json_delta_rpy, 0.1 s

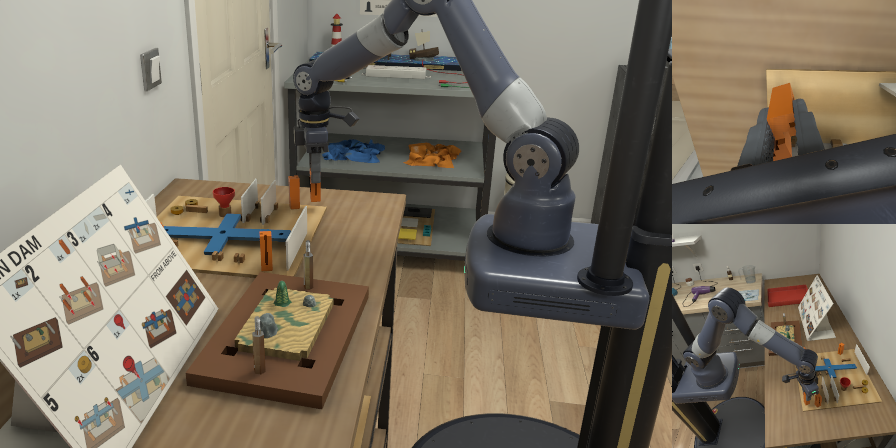R 536 -169 934, 0 0 -100, -36 93 0, 21. Base. Camera 161 1254 1492, 20 -89 -42, -97 -22 1

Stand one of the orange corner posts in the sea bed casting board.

{"arm": {"position": {"x": -0.6, "y": 13.1, "z": 17.5}, "rotation": {"roll": 0.0, "pitch": 0.0, "yaw": 2.1}, "grip": 0.00}}
